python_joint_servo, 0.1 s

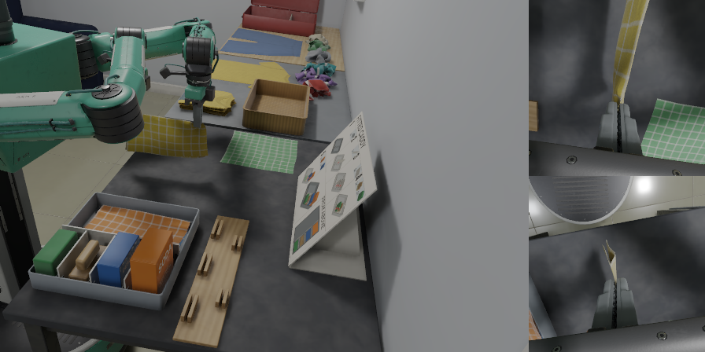R joints 99 -11 -80 106 -80 96 -70, 303 177 992, 0 1 -100, -14 99 1, 2. L joints 100 49 -85 118 101 -98 78, 491 198 993, 0 1 -100, -13 99 1, 2. Torso joints 538. Base. Camera 910 -823 1523, -16 83 -53, 96 26 11
right.servo_j([1.722, -0.190, -1.390, 1.849, -1.393, 1.672, -1.216])
right.gripper.move(0.002)
left.servo_j([1.740, 0.848, -1.476, 2.058, 1.769, -1.719, 1.364])
left.gripper.move(0.002)
torso.move(0.538)
base.move(0.000, 0.000, 0.000)

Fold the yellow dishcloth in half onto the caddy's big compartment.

right.servo_j([1.722, -0.188, -1.390, 1.851, -1.392, 1.672, -1.216])
right.gripper.move(0.000)
left.servo_j([1.740, 0.845, -1.476, 2.056, 1.769, -1.719, 1.365])
left.gripper.move(0.000)
base.move(0.000, 0.001, 0.000)
